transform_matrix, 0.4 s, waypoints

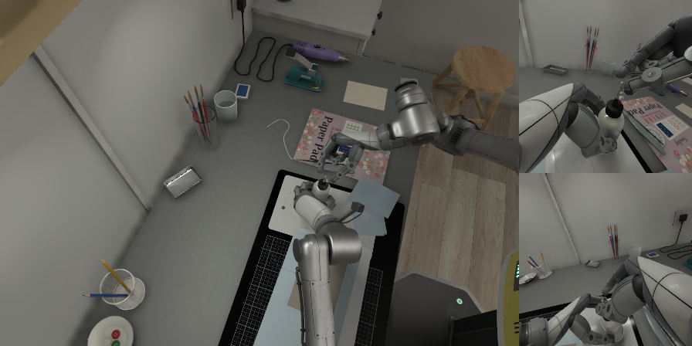R 551 -174 176, 25 66 -71, 93 -36 0, 10, tips 16 32 134, 16 69 136, 7 47 80, -10 44 71. L 557 -169 66, -11 -72 -68, -99 16 -1, 42, tips 13 -19 134, 25 -76 135, 7 -77 135, -11 -70 131. Camera 556 290 964, 17 -45 -88, -94 -35 0
right matrix: 0.252 0.934 0.254 0.551 0.661 -0.358 0.659 -0.174 0.706 0.002 -0.708 0.176; gripper: 0.010; thumb: 0.016 0.032 0.134; index: 0.016 0.069 0.136; middle: 0.007 0.047 0.080; ring: -0.010 0.044 0.071
left matrix: -0.115 -0.987 -0.115 0.557 -0.674 0.162 -0.721 -0.169 0.730 -0.005 -0.684 0.066; gripper: 0.042; thumb: 0.013 -0.019 0.134; index: 0.025 -0.076 0.135; middle: 0.007 -0.077 0.135; ring: -0.011 -0.070 0.131

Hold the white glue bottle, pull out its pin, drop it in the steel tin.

right matrix: 0.252 0.934 0.254 0.551 0.661 -0.358 0.659 -0.174 0.706 0.002 -0.708 0.174; gripper: 0.011; thumb: 0.015 0.032 0.134; index: 0.016 0.070 0.136; middle: 0.007 0.047 0.079; ring: -0.010 0.043 0.072
left matrix: -0.114 -0.987 -0.115 0.557 -0.673 0.162 -0.721 -0.169 0.730 -0.005 -0.683 0.065; gripper: 0.027; thumb: 0.014 -0.050 0.126; index: 0.024 -0.061 0.132; middle: 0.006 -0.064 0.131; ring: -0.011 -0.068 0.130
